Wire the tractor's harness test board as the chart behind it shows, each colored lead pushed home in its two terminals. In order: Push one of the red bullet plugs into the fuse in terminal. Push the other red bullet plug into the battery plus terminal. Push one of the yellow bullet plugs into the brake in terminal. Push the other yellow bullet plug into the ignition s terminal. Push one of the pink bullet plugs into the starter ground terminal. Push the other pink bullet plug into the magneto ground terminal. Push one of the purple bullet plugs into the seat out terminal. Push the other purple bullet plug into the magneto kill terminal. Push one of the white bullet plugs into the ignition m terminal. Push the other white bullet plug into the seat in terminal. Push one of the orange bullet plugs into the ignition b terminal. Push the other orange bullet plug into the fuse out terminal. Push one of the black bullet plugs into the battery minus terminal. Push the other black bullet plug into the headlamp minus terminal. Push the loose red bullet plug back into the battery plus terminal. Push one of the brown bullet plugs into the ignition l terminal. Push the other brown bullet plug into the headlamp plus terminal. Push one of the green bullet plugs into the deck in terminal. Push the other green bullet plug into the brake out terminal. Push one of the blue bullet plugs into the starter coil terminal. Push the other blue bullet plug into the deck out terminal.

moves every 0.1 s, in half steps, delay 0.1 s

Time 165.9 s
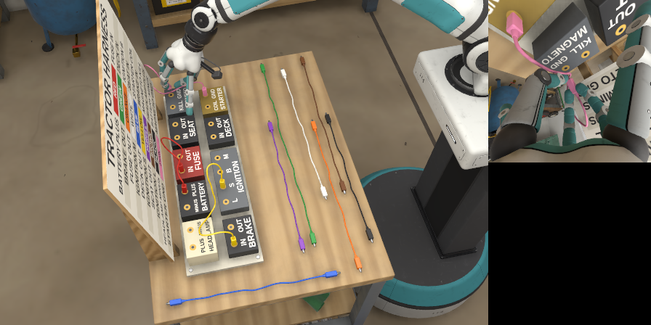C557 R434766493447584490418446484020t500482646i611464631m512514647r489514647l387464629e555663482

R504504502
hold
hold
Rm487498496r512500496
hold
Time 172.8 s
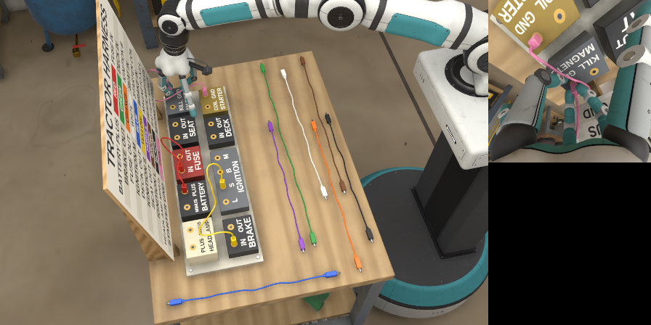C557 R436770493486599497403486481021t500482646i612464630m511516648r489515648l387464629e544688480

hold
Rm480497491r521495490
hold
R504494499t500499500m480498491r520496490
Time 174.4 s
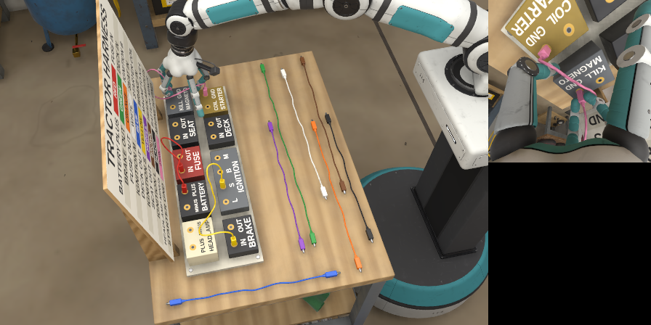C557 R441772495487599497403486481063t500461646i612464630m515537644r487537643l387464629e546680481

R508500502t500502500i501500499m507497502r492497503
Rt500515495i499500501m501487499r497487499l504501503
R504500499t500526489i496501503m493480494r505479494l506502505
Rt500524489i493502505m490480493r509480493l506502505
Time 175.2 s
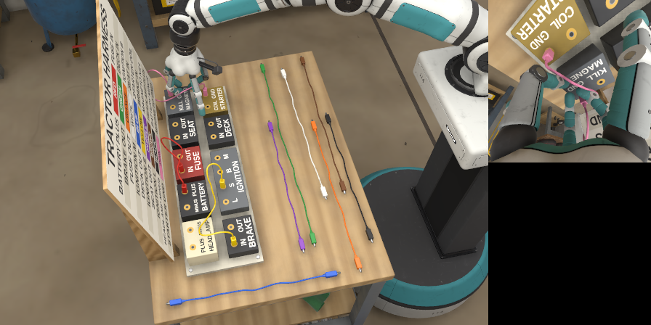C557 R443770495486599497403486481028t500480642i605466636m514519643r486519643l395466636e547677481

R504478499t500482505m509512504l492497493
R503492501m504506501
hold
hold
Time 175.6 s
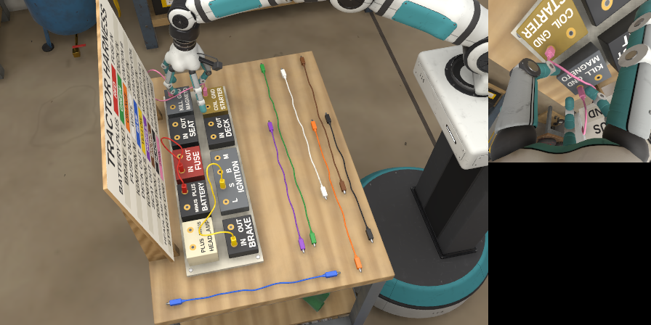C557 R443768495487599497403486481059t500462647i612464630m522530647r478530647l388463629e548676481

hold
R503476498501510494500t500503500m499499500r501498500
R506452494502520489500t500506500m497496500r503496500
R514436481503524486500m495493500r503495500
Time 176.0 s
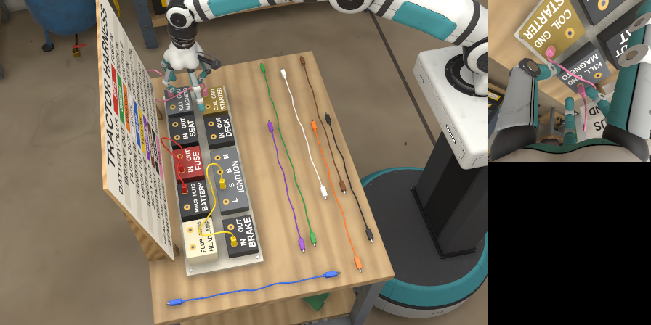C557 R443763494490600499401490488056t500465647i612464630m521530646r479529647l387463629e548676480

R525430466500526483500t500506500m497496500r503495500
R537434448500528483500t500505500m497496500r504495500
R551448432500528483500t500504499m499498499r503497499
R557466420498528482500t500512495i498500502m493491496r507491496l503501503
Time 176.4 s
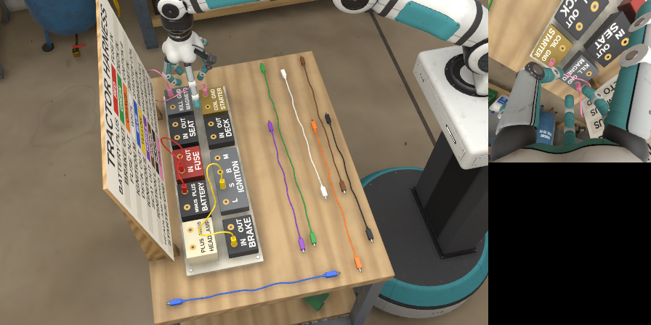C557 R451749483503600500400503509043t500471647i612464630m518525646r483524647l387463629e550670474

R559480416496528483500t500501500i500500499m499498500r501499500l499500500
R561494418496528483500t500505498i499500500m498497499r503496498l501501501
R562502417495528482500t500495502i502499498m502502502r498503502l499500499
R562508417493528483500
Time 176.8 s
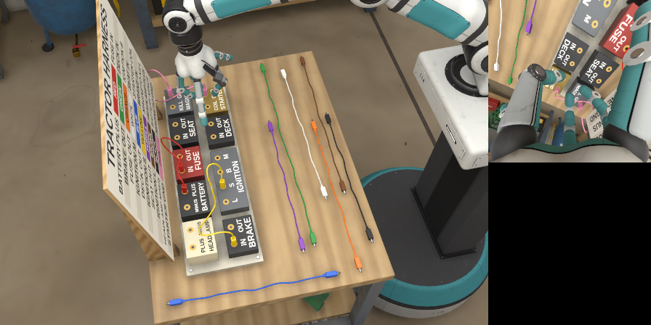C557 R464747465515599496406515530033t500476645i612464630m515521645r485520645l388464630e554661467

R561512418493528483500
R560516421492528484500t500498501m501501501
R560520421490528485500
R560522421490528485500
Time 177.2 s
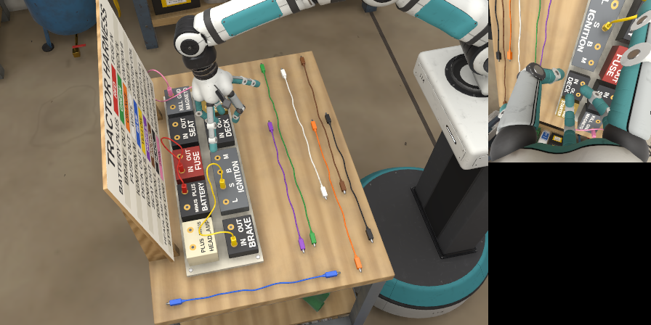C557 R477751446524596486417528549039t500472646i613463629m516522647r484522647l388464629e558656462

R560524421490528485500
R560524421488528486500
R558524422487528487500
R559526424487528487500
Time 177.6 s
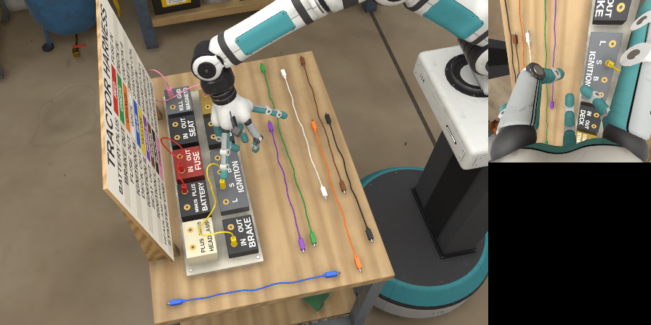C557 R490757428530592473433540562040t500472647i613463629m517522647r484522647l388464629e562652458

R559528424487528487500
R558528422486528490500
R558530425486528490500
R558532425484528491500
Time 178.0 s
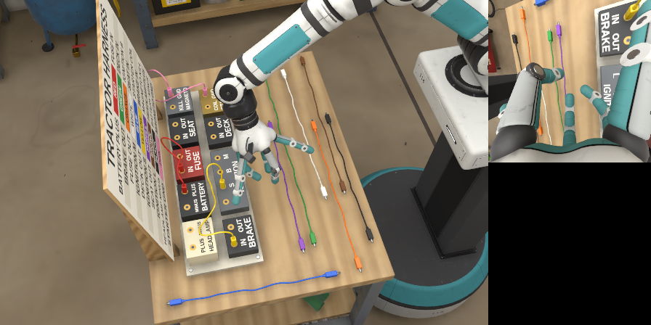C557 R503764410530586458451552571040t500472647i613463629m517522647r484522647l388464629e565649453

R556536426483528492500
R556540426483528492500
R553542428483528492500
R543542439484528494500
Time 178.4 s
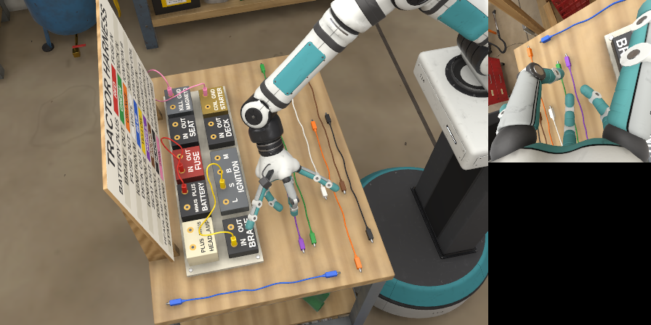C557 R515772392524578442471563572040t500472647i613463629m517522647r484522647l388464629e567649449

R533542456483528497500
R519532475486522497500
R509520489490516500500
R503510498
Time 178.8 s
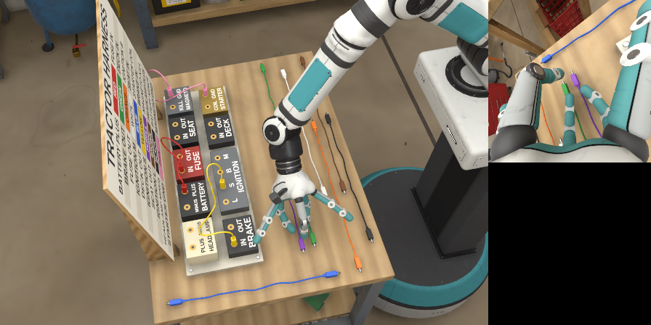C557 R520780384515571432485570570040t500472647i613463629m517522647r484522647l388464629e565651446

R501504502497502499500
R501500502
hold
hold
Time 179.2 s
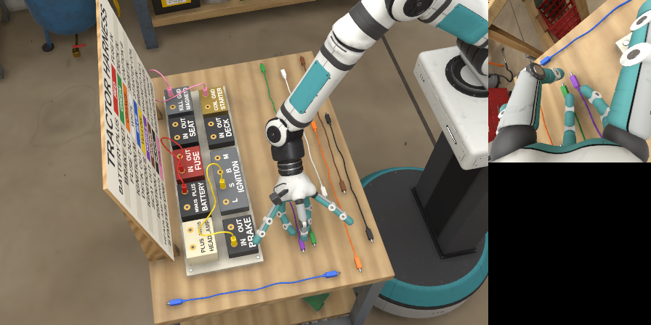C557 R520780384515571431485571569040t500472647i613463629m517522647r484522647l388464629e565652446

hold
hold
R501498504
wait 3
R504508495
R505518489
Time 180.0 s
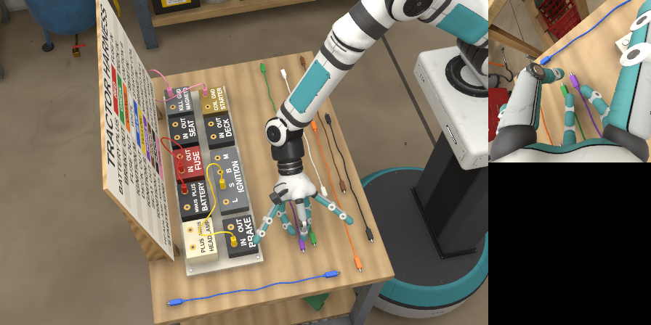C557 R519781384515571431485571569040t500472647i613463629m517522647r484522647l388464629e564652446

R505520487
R505516487501502502500
R504510492
R503508498500500500500
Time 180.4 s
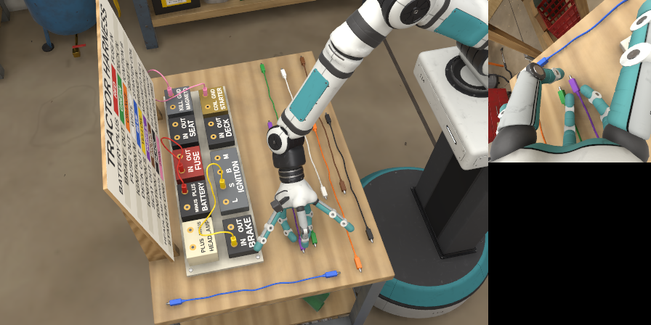C557 R520785381514571431486570570040t500472647i613463629m517522647r484523647l388464629e563655443

R501504502
Rm500501500
hold
Rm500503500
Rt500502500m499500501r501500501
R501502502t500505500m497498501r503497501
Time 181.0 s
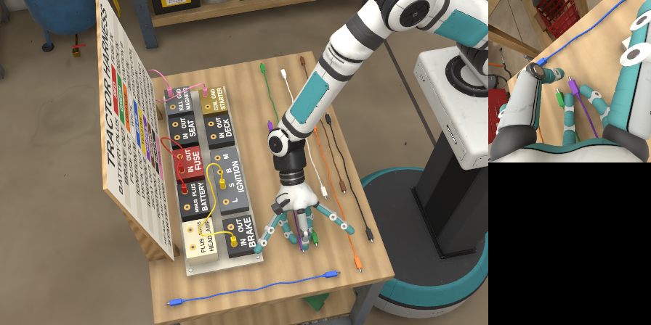C557 R520786381515571431486570570038t500472647i613463629m516521646r484521646l388464629e563655443

R501504502t500505500r503497500
R502506503t500505500m497497500r504497500
R504504502t500501500m499500500r501500500
Rt500508496i498501502m496496497r505495497l502500502
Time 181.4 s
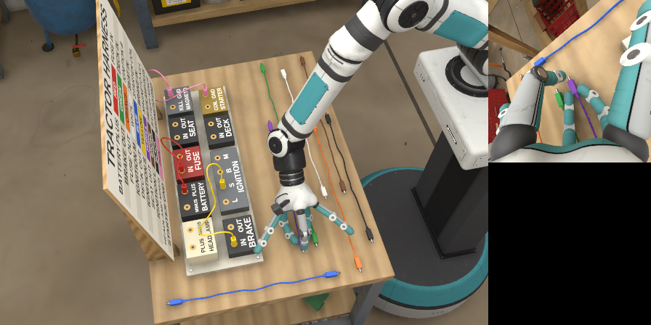C557 R520787381514571431486570570026t500478647i613463629m513516646r487516646l388464629e562656443

Rt500516491i496502504m491490493r509489493l505501504
Rt500523485i494502505m487484488r513484488l506502505
R501498502i494502505m487486489r513486488l506502505
Rt500508495i494502505m488490492r512490491l506502505
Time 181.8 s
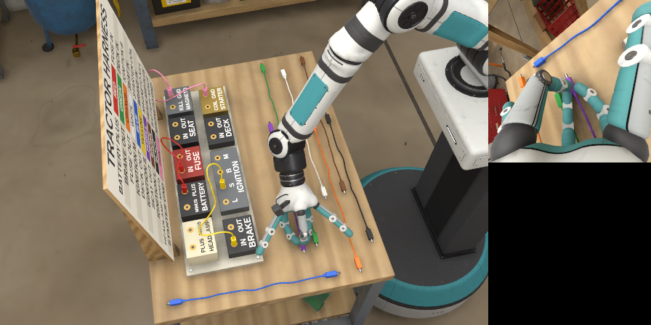C557 R520787381515571431486570570003t500498634i608465634m512506641r489506641l393465634e562656443

Rt500499503i494502505m489496495r511495495l506502505
Rt500495506i494502505m491498497r509497497l506502504
Rt500494505i494502504m491499497r509498497l506502504
Rt500492505i495501503m493502499r507502498l506502504
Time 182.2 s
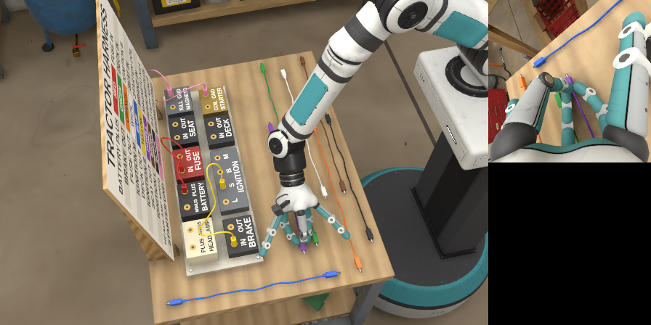C557 R520787381515571431486570570005t500495639i601467639m512506642r489506642l400467639e562656443

Rt500493504m495505501r505504500l507502504
Rt500492504i496501503m497506502r503506502l507502504
Rt500491505i514495489m501507504r499507504l484495488
Rm500507503r500507503
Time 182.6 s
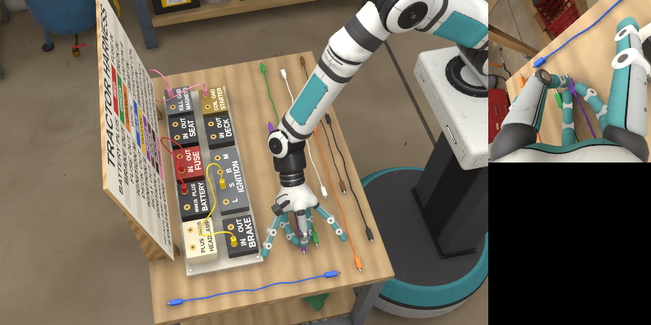C557 R520787381515571431486570570020t500483645i603466637m513513646r487513646l398467638e562656443

Ri513496489m499506502r501507502
Rt500500501m498504501r502504501
R502498503t500503499i502500498m497499499r504499499
R502494503t500508496i499500500m494495496r506494496l502501502
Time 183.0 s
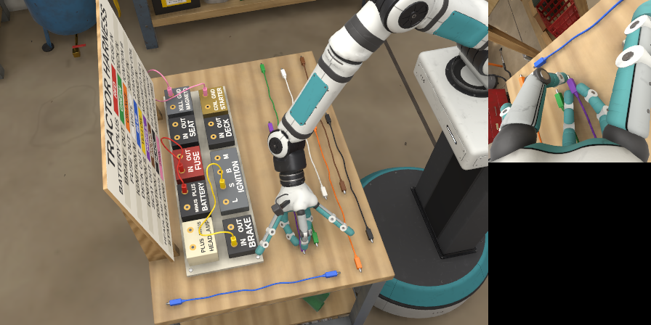C557 R520787381515571431486570569022t500482646i610464632m513515647r487515647l388464630e562656443

R501488502t500512493i497501503m491491494r509490494l505502505
R501480502i495502504l507502506
R502472503t500505497i495502504l507502506
R501468502t500490506i505499495m499505502r500505502l496499496
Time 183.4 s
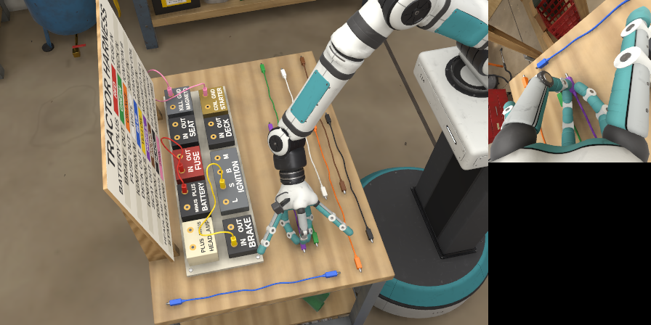C557 R520783381515571431486570570007t500494640i604466637m512508644r488507644l394465635e564653444

R501468502i508497493m500506503r500507503l494498494
R501470502m499507503r500508503l494498494
R501474502m497505502r502506502l494498494
R502480503r503505501l494498494
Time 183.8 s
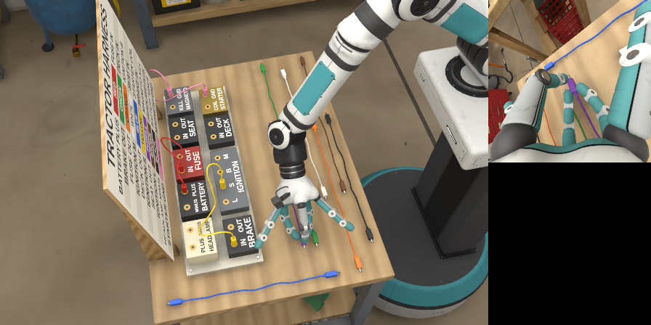C557 R520777381514571431486570570022t500483646i612463630m513515648r487515648l392465633e567650445

R502488503m496502500r504503500
R501494502m496500499r504501499l496499496
Rr505499498
Rm496498498r505498498l496499496
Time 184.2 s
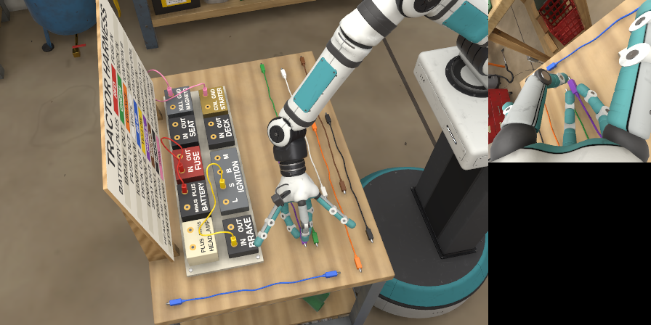C557 R520776381515571431486570570024t500482647i613463629m512517648r487518648l390465632e568649445

Rm495498498r505498498
Rm495497498r506497498
Rm495497497r506497497
R495486511504494502500m494497497r506496497
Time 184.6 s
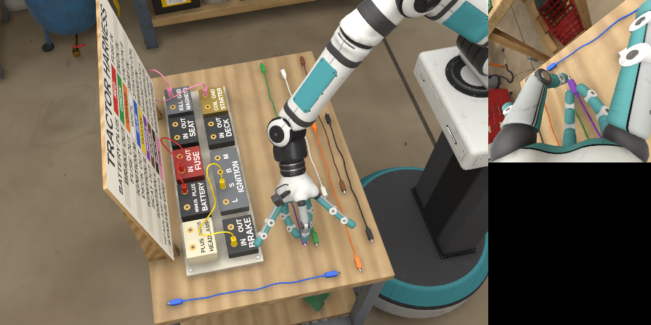C557 R520776381515571431486570570023t500482647i612463629m512516648r488516648l390464632e568649445

R485472520512486504500m494497497
R470462537518478505500r506497497
R455460552522474507500m493498497r507497497
R446462563523472509500
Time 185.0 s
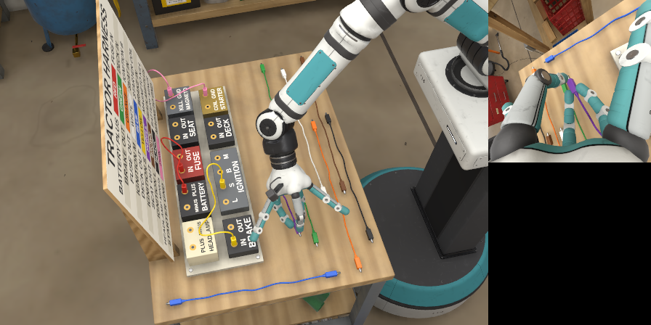C557 R514769388521579443472561574021t500482647i612463629m512515647r488514647l390465631e569647447

R442464568523470509500
R443466570522470512500m493498498r508498498
R443468570521472513500m492498498
R443468570521472513500
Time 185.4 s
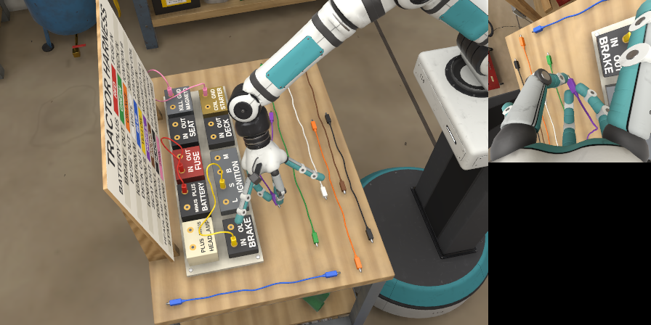C557 R501762404525589462451545575020t500482646i612463629m512514647r488514647l390465631e567648450

R442470571520470515500
R442472571518470517500r509499497
R442472571518472517500m491498497
R442472571520472518500r509499496
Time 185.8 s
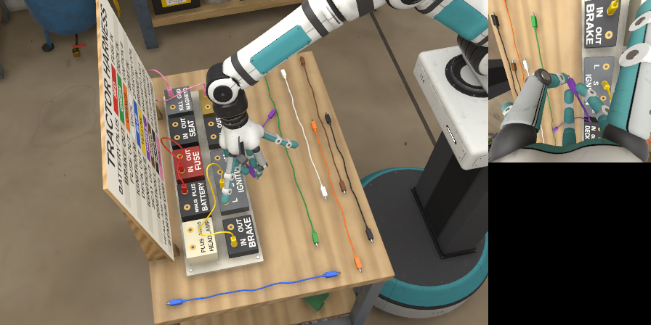C557 R488756420520596480431528567020t500482646i612463629m512514647r488514647l390465631e564650453

R443474570518470519500
R443476570515470519500m491499496r510499496
R443476572513472520500
R444476571513472523500m490499496
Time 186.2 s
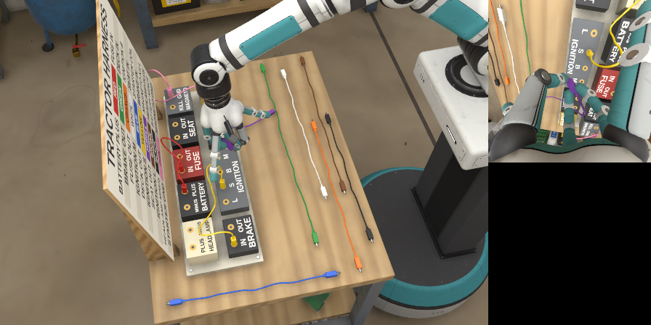C557 R473750437507600496414508550020t500482646i612463629m512514647r488514647l390465631e563651456

R444476571511472524500
R442476571511472524500r511499497
R440478572511470524500
R442482571508470523500
